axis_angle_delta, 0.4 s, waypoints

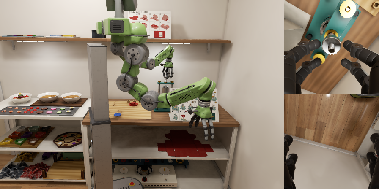R 379 -423 1014, 0 0 -100, 0 100 0, 126, tips 18 -74 147, 18 74 147, -18 74 147, -18 -74 147. L 601 474 1112, -1 1 -100, -17 99 1, 37, tips 18 27 147, 18 -26 147, -18 -26 147, -18 26 146. Base. Camera -233 -1230 1522, 31 90 -30, 95 -32 1

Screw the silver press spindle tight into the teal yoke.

right position: 0.0 0.0 0.0
left position: -0.9 1.2 0.0; rotation: 0.01 -0.01 1.00 51.9; gripper: 3.6; thumb: 0.0 0.0 0.0; index: 0.0 0.0 0.0; middle: 0.0 0.0 0.0; ring: 0.0 0.0 0.0
base: 0.0 0.0 0.0
